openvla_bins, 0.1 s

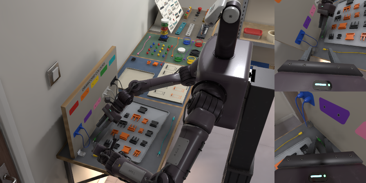R -198 189 1711, -66 75 7, -53 -53 66, 28. L -170 265 1502, -31 -7 95, 82 49 30, 56. Base. Camera 1276, 0 -78 -63

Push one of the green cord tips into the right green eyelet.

128 128 128 128 127 127 66 128 133 123 125 132 107 130 128 128 128
